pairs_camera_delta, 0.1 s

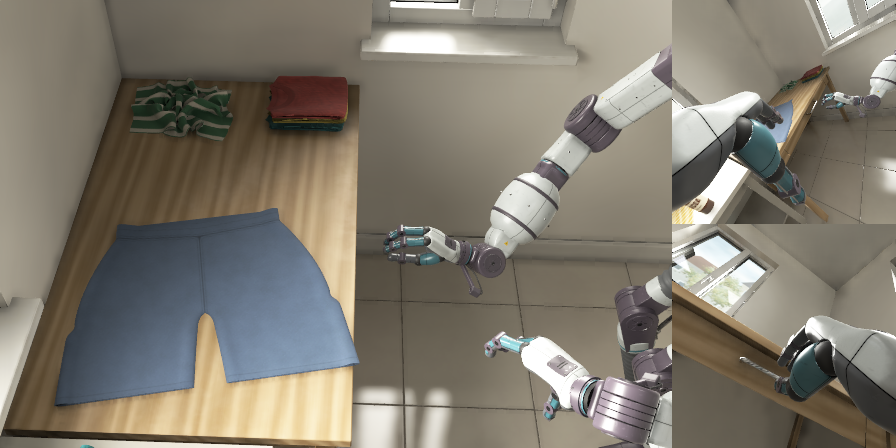R 144 70 2085, -96 16 21, -27 -65 -71, 22, tips 20 37 153, 30 80 155, 6 79 154. L 336 277 1469, -22 44 87, 59 77 -24, 119, tips 21 13 152, 30 -130 154, 6 -130 154. Base. Camera 1618, 1 -67 -74

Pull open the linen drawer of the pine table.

R: position x=-21 y=-1 z=+1 rotation rx=+0.3 ry=-2.7 rz=+2.4 grip=+3 thumb thumb_x=+0 thumb_y=-2 thumb_z=+0 index index_x=+0 index_y=+1 index_z=+0 middle middle_x=+0 middle_y=+1 middle_z=+0 | L: position x=+0 y=+0 z=+0 | base forward=+0 left=+0 turn_left=+0.0
